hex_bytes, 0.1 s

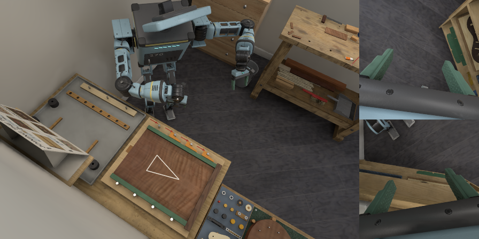R 82 1157 729, 3 97 24, 99 0 -15, 90. L 502 1130 881, 17 90 -39, -91 0 -42, 90. Base. Camera 1267, 8 88 47, 100 -9 0

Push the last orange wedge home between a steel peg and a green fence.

7936AB7F185B7EE6C32E98008008008008008002E9800800800
